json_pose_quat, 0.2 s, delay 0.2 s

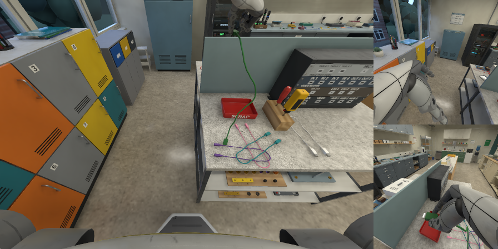R 692 -181 1304, 54 3 -84, 5 -100 0, 7, tips 15 32 135, 17 61 135, 7 49 68, -11 47 60. L 417 423 1367, 32 -55 -77, -86 -50 0, 74, tips 9 10 133, 17 -112 134, 6 -47 80, -11 -43 72. Base. Head 0 48. Camera 133 2 1411, 67 0 -74, 0 -100 0
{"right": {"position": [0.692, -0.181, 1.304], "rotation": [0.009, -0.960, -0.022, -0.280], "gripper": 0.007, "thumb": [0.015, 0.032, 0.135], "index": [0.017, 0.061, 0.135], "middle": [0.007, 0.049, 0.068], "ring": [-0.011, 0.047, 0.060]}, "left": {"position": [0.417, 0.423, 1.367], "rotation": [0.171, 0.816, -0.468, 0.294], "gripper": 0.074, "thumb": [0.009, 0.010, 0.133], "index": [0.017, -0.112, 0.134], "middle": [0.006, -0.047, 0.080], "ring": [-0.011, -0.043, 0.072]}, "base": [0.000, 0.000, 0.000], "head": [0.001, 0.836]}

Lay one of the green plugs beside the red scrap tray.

{"right": {"position": [0.805, -0.172, 1.244], "rotation": [0.007, -0.958, -0.017, -0.285], "gripper": 0.000, "thumb": [0.020, 0.066, 0.122], "index": [0.024, 0.029, 0.119], "middle": [0.007, 0.048, 0.068]}, "left": {"rotation": [0.171, 0.815, -0.468, 0.294], "index": [0.017, -0.112, 0.135]}, "head": [0.001, 0.833]}
